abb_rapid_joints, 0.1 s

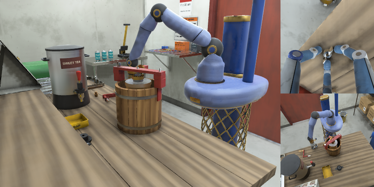R joints 56 51 -5 104 10 27 -79, 290 -394 795, 0 1 -100, 98 19 0, 35, tips 0 -23 147, 23 13 147, -23 13 147. Torso joints 576. Base. Camera 1057 656 1266, -59 -75 -31, -78 62 -2
MoveAbsJ [55.8,50.7,-5.3,103.5,10.0,26.6,-78.9], vmax, fine, tool0;
g_MoveTo 35.2;
Set_thumb [0.0,-23.1,146.9];
Set_index [23.2,13.3,146.8];
Set_middle [-23.4,13.4,146.5];
Set_torso [575.8];
Set_base [0.0,0.0,0.0];

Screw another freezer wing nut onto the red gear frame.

MoveAbsJ [55.8,50.6,-5.3,103.6,10.0,26.5,-78.9], vmax, fine, tool0;
g_MoveTo 13.6;
Set_thumb [0.0,-12.3,146.9];
Set_index [12.1,7.3,146.8];
Set_middle [-13.4,7.4,146.5];
Set_base [0.0,0.1,0.0];
